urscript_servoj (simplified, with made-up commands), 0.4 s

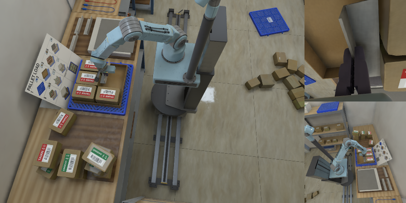R joints -43 44 -24 107 18 44 80, 501 215 112, -5 0 -100, 100 -2 -5, 2. Torso joints 592. Base. Camera 122 922 1391, 3 -39 -92, -99 -10 0
servoj([-0.7439, 0.7713, -0.4190, 1.8675, 0.3125, 0.7680, 1.3902])
rq_move(248)
set_torso([0.592])
set_base([0.000, 0.000, 0.0000])

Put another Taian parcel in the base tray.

servoj([-0.8088, 0.6927, -0.4951, 1.8213, 0.2159, 0.8874, 1.4461])
rq_move(255)
